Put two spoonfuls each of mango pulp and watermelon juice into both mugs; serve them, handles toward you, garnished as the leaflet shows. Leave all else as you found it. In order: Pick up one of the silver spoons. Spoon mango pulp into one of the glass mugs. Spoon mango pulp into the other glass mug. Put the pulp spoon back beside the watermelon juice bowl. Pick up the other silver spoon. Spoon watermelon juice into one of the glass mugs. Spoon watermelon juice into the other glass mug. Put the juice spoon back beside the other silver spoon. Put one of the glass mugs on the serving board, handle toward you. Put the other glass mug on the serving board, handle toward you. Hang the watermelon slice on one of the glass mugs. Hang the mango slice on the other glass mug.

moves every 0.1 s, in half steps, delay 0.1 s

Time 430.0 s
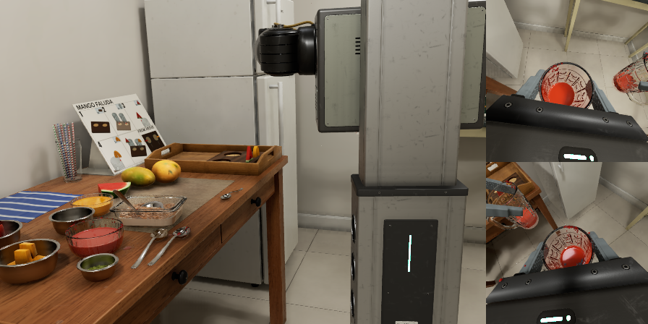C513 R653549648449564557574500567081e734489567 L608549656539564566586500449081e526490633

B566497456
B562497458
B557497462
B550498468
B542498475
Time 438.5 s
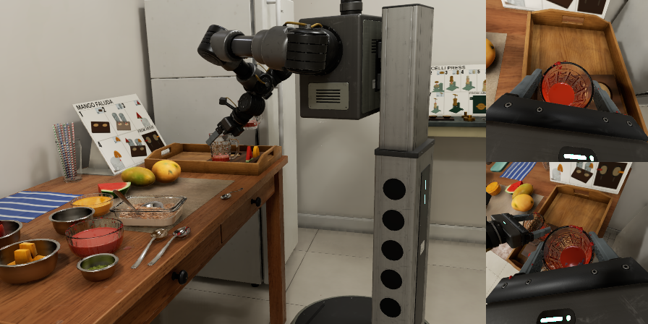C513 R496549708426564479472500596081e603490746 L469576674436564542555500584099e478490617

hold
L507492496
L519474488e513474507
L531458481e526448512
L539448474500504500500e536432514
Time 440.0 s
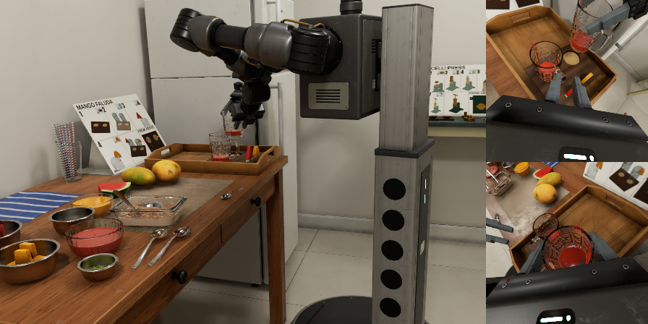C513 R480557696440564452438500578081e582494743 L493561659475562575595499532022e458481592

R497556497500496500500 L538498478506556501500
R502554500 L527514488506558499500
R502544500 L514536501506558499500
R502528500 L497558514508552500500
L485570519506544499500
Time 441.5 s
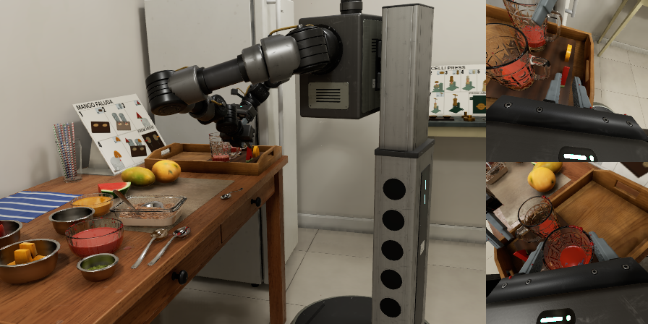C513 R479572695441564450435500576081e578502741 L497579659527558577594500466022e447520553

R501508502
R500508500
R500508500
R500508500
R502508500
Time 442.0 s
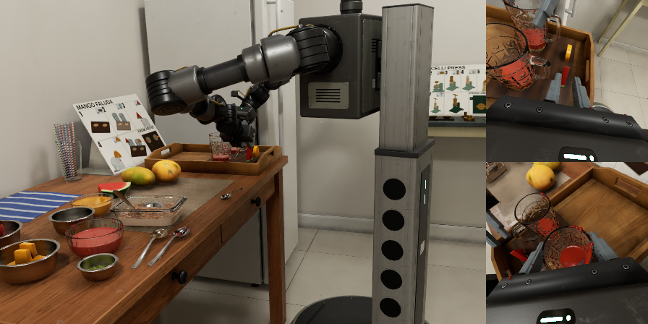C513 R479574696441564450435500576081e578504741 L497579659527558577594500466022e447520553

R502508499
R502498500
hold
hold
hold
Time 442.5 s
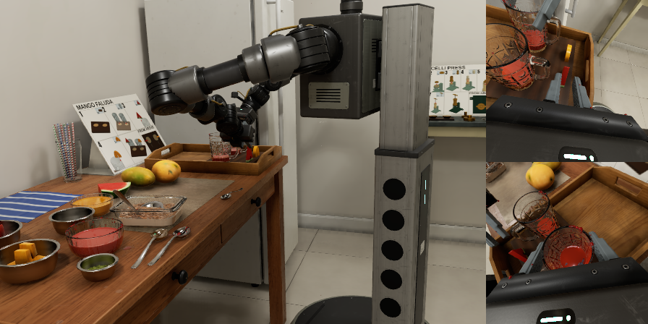C513 R479575696441564450435500576081e578505741 L497579659527558577594500466022e447520553

hold
hold
R502500499500500498520
hold
hold
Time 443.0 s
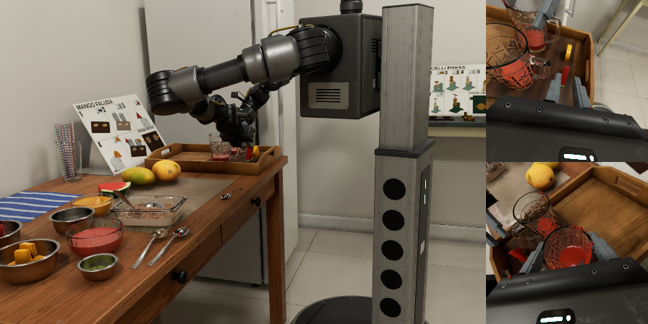C513 R479575696441564450435500576081e578505741 L497579659527558577594500466022e447520553

hold
hold
hold
R500498502
R510482509
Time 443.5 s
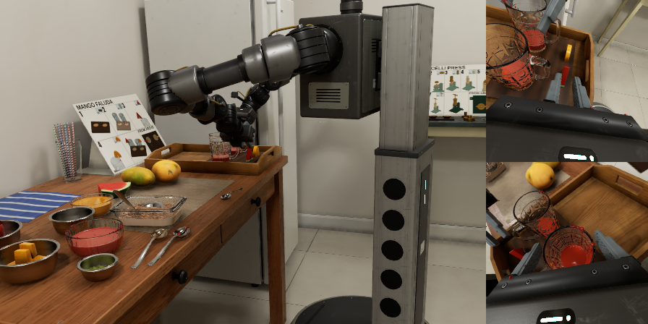C513 R480575696442564450435500576101e578504741 L497579659527558577594500466022e447520554

R524464520
R537450525502498500500
R548446524502494500460
R567452505502484499460
R587458487505472495460
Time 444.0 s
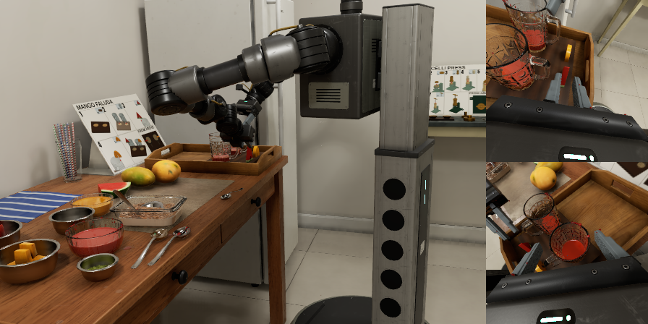C513 R486567700442565450434499575101e585499744 L497579659527558577594500466022e447520553

R603464473508462494500
R609470464508458492460
R595498461508454492460e515468499
R572528465508452492462e482480496
R528560476508460494500e448500492
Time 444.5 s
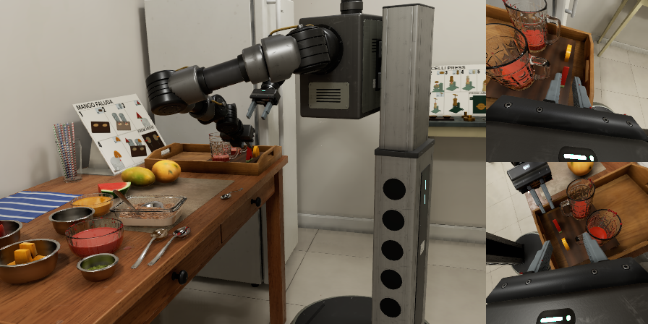C513 R510559694462570440415499553052e597490746 L498579659527558577594500466022e447520554

R489578487505474495500
R474580496503486497500
R479564501
R491538502
hold
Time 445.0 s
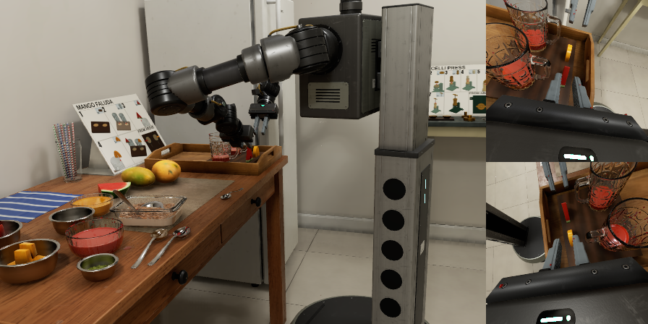C513 R510575691477574436406500534023e584494743 L497579659527558577594500466022e447520553

hold
hold
hold
hold
R496514493 L502512511
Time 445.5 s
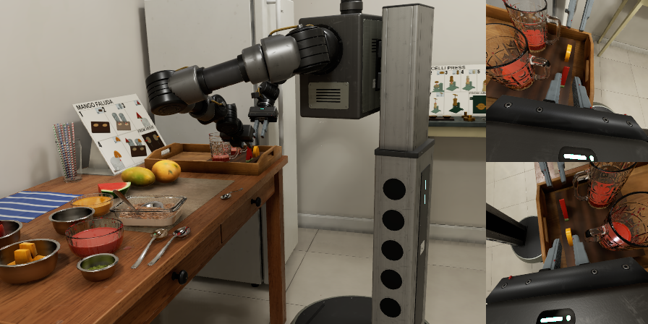C513 R510577691477574436406500534023e583495743 L497579659527558577594500466022e447520554

R490530481500498500500 L505526524500502500500
R487540474 L509532533
R487538474 L509530533
R490536473 L511528531
R492530473 L510524527
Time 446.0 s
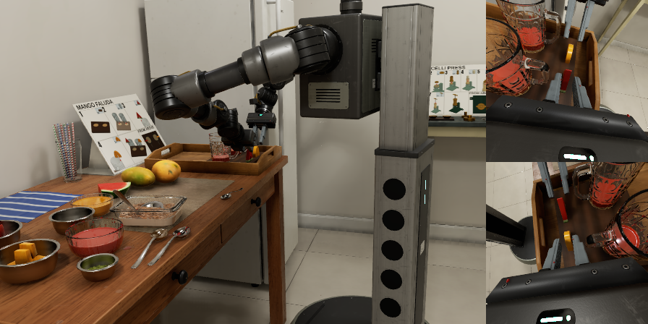C513 R507584687478574436406500533023e578500741 L499585664528558577594500465022e449524559

R495520485 L507516516
L503506507
hold
R500498498500500500495 L500498500500500500495
hold
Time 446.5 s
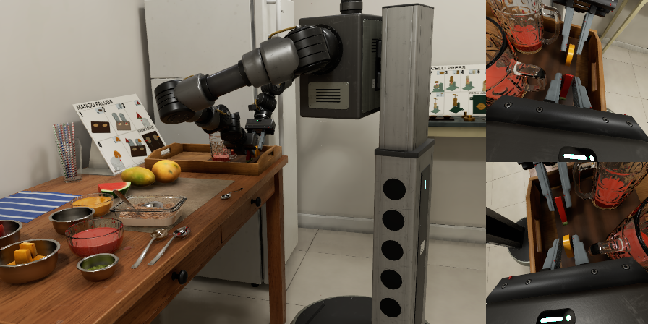C513 R506588684478574436406500533023e576503740 L500588668528558577594500465022e450527563

hold
hold
R500500500500500500496 L500500500500500500496
hold
R500500500500500500496 L500500500500500500496
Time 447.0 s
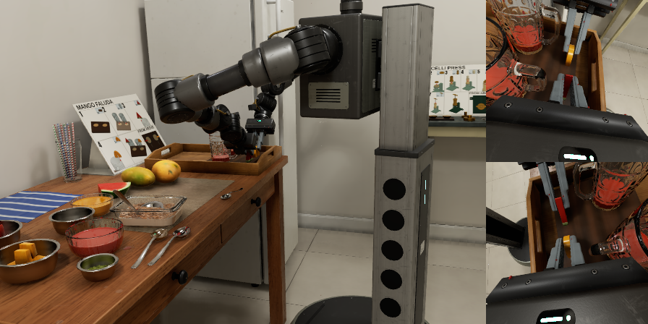C513 R506588683478574436406500534014e576503740 L500588668528558577594500465013e450527563

hold
hold
hold
R502496500 L500496498
R506478508 L498478489
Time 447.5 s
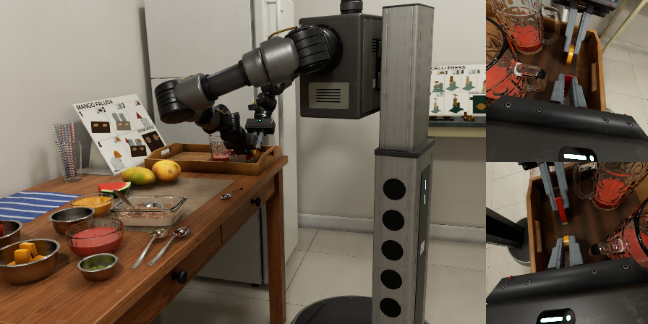C513 R506588683478574436406500534010e576503740 L500588668528558577594500465011e450527563

R510456517 L496456481
R512430519 L497430477
R511414515 L501414480e479432485
R509404514 L500404484
R505404515 L495406485
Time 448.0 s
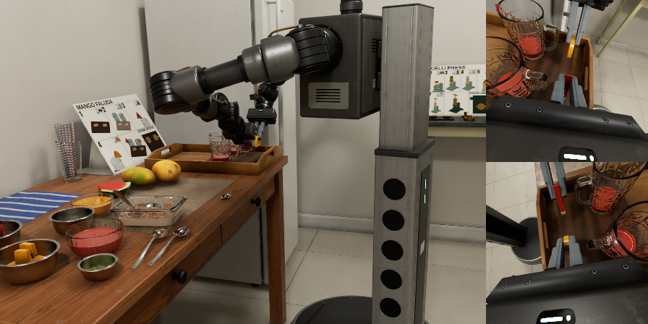C513 R508576687477574436406500534010e581496742 L499576664528557577594500466011e447518559

R490412524e514446501 L476416488
R471428534e493454494 L453430491
R448458545e464472486 L428460500500500500500
R430486553e443488481 L410486506
R420502559e428494473 L401502510
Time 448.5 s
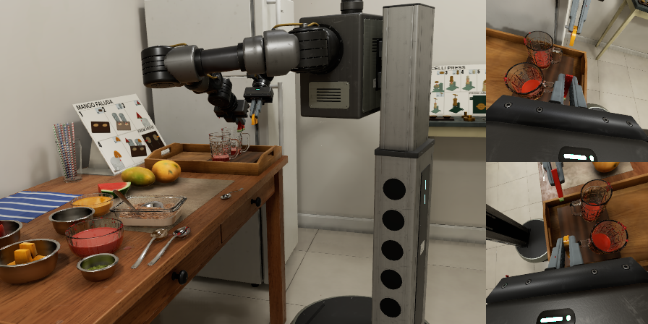C513 R504557694477574436406500534010e582484742 L492557662528558577594500466011e444503554

R423506556 L404504508
R441512544 L427512506500498500500
R463518528 L452516503
R482516514 L477516501
hold
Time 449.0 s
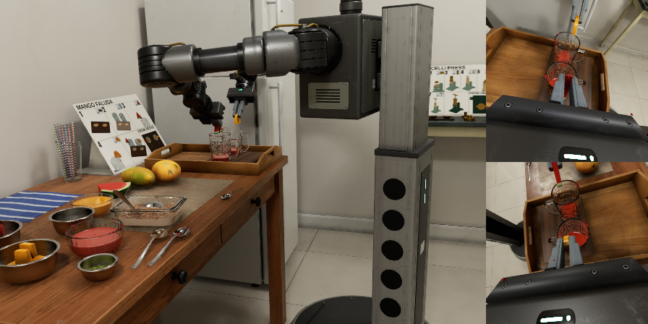C513 R488559706478573436406501533010e566484735 L472559663528558577594500466011e444503550

hold
hold
hold
L500502500
L500506502
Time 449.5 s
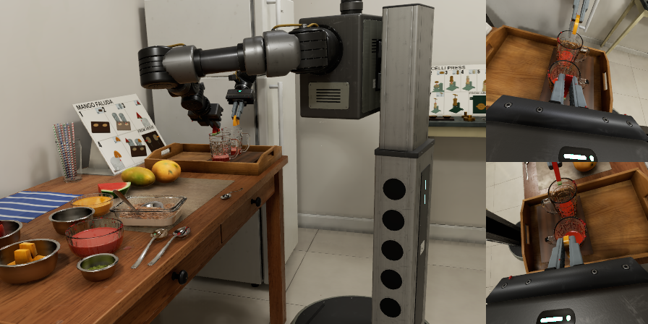C513 R487560706478574436406500533010e566485735 L471560663527558577594500466011e444503549

L500510502
L500510502
L500512500
L500512500
L500512500
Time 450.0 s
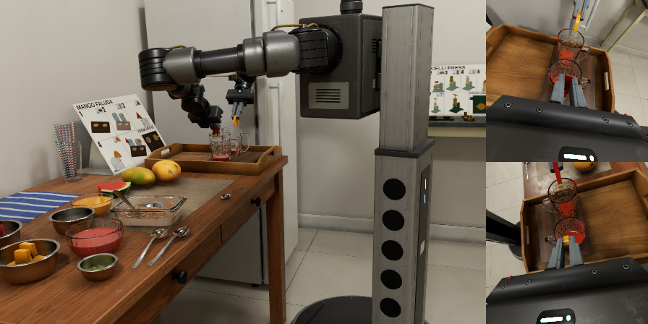C513 R487560706478574436406500533010e566485735 L470562664527558577594500466011e444505550

L500510500
L500512500
L500512500
L500512498
L500510498
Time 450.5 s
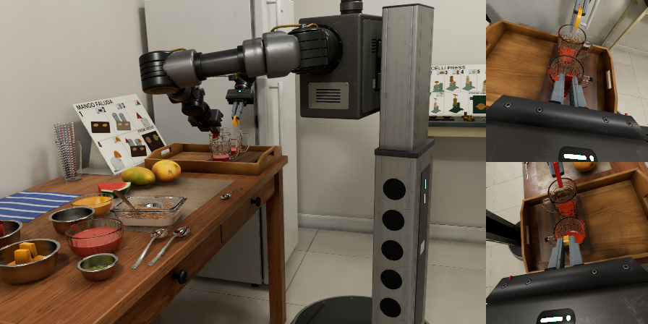C513 R487560706478574436406500533010e566485735 L470565664527558577594500466011e444507550

L500508500
L500500500
hold
hold
hold
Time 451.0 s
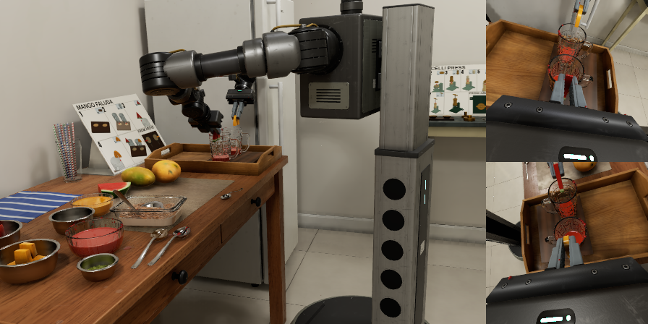C513 R487560706478574436406500533010e566485735 L470566664527557577594500466011e444508550

hold
hold
R498500500
R496504501
R493506503
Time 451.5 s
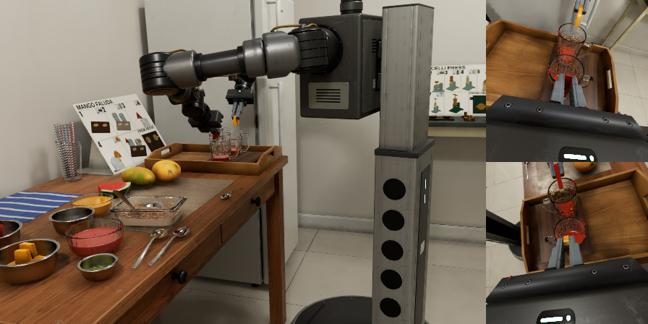C513 R487560706478574436406500533010e566485735 L470566664527558577594500467011e444507550

R495508503
R496508501
R498510500
R500510500
R502512500
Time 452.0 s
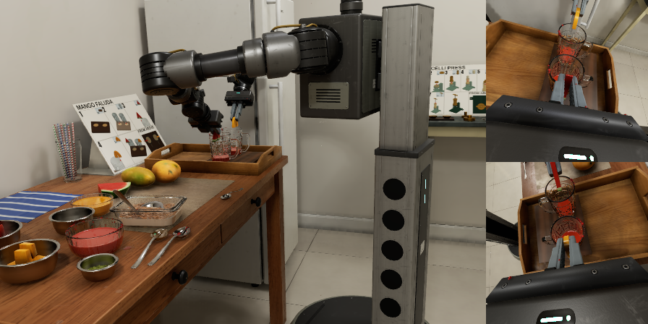C513 R486562707478574436406500533010e564486734 L470566664527558577594500467011e444507550

R500512500
R500512500
R500510500
R500510500
R500510500
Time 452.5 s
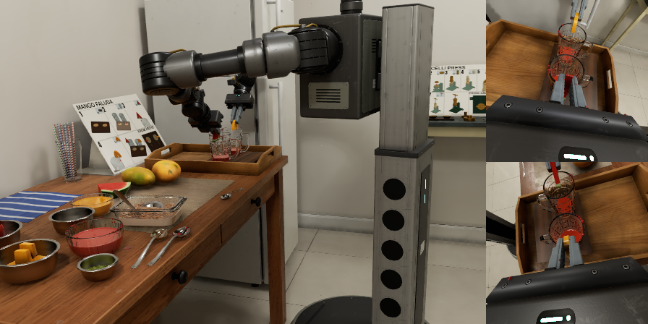C513 R486565707478574436406500533010e563488734 L470566664527558577594500467011e444507550

R500510498
R500508500
R500500500
hold
hold
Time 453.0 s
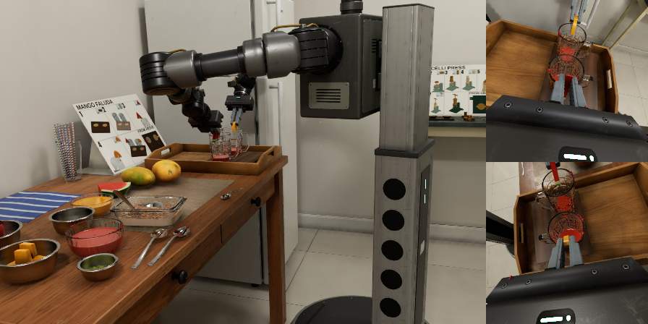C513 R486566707478574436406500533010e563489734 L470566664527558577594500467011e444507550

hold
hold
hold
R500500500500500500526 L500500500500500500525
hold
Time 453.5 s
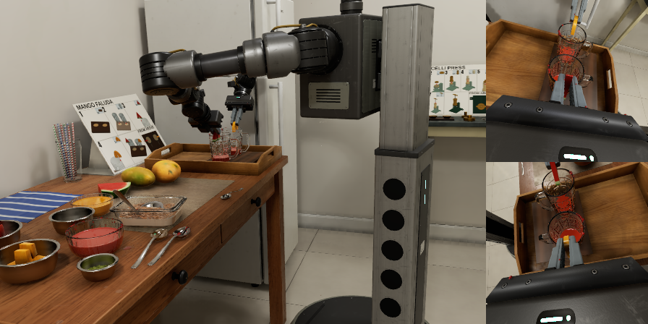C513 R486566707478574436406500533010e563489734 L470566664527558577594500466011e444507550

hold
hold
hold
hold
hold
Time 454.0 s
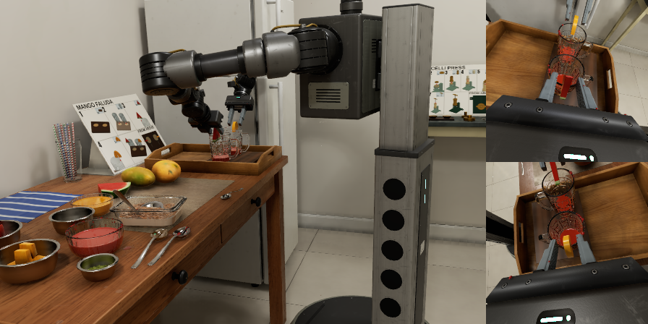C513 R486567707478574436406500533036e563489734 L470566664527558577594500466036e444507550

R503490507 L496492489
R508474520 L492480473
R515458532 L489468458
R522450536 L491460451
R538450523 L511456451
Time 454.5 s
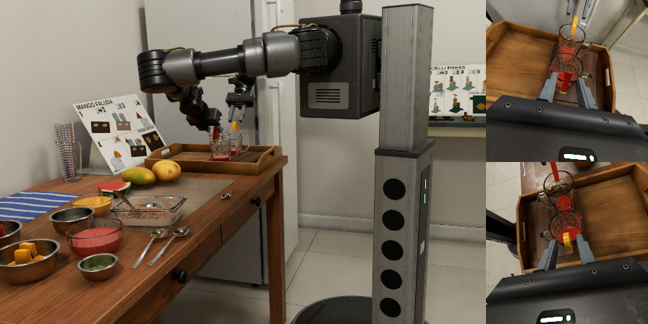C513 R487563709478573436406500533036e565486735 L469564661527558577594500467036e444505545

R557450501 L543454459
R576452483 L570454465
R586452475 L581454468
R578458473 L576458473e499472494
R559468477 L559468477e498476500
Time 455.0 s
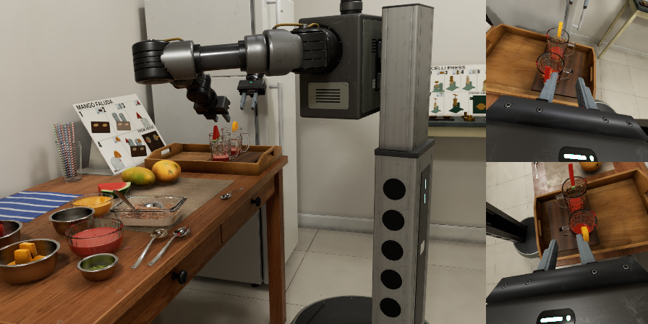C513 R502550710477574436406500534036e581478740 L480552649527558577594500467036e443499536

R534482485 L534482485e500484502
R514494493498500500500 L514494495
hold
R500500500
hold
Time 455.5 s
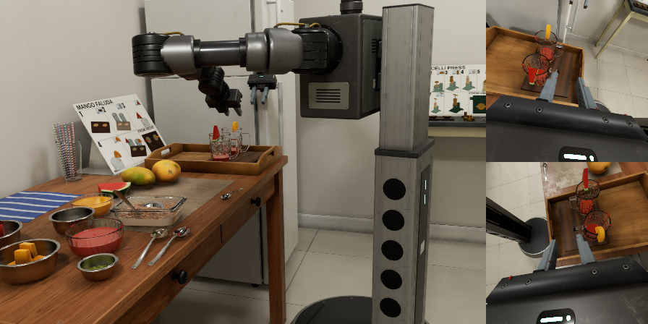C513 R510546707477573436406500534036e591476743 L488547646527558577594500467036e443496536

hold
hold
hold
hold
hold
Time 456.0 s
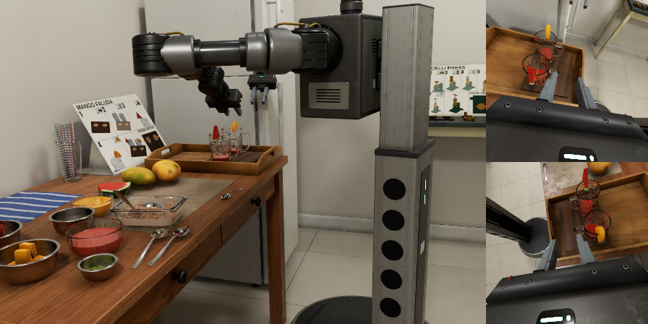C513 R510546707477573436406500534036e591476743 L488547646527558577594500466036e443496536

hold
hold
hold
hold
hold
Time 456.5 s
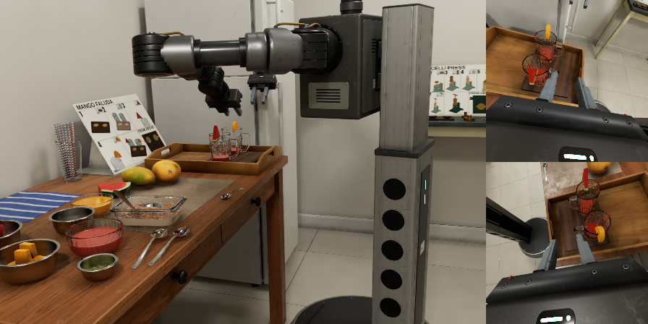C513 R510546707477573436406500534036e591476743 L488547646527558577594500466036e443496536

hold
hold
hold
hold
hold
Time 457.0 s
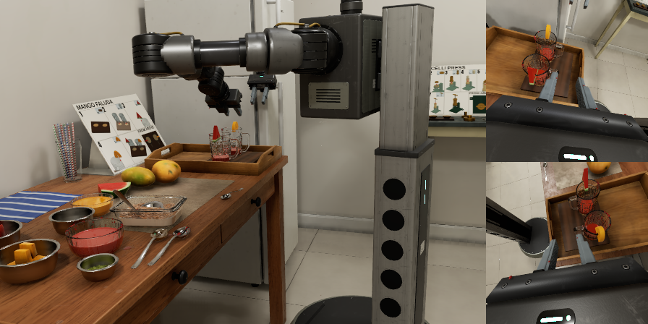C513 R510546707477573436406500534036e591476743 L488547646527558577594500466036e443496536

done
